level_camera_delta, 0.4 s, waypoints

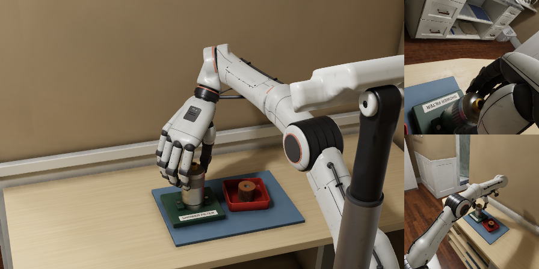R 7 972 1409, 0 100 0, -56 0 -83, 61, tips 21 25 177, 30 108 179, 6 108 178, -18 109 173, -39 113 155. Base. Camera 1095, 1 52 86, 100 -3 0

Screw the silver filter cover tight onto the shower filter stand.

R501500499499513499476t500507500i500493500m500493500r500490499l500489500 B500500500
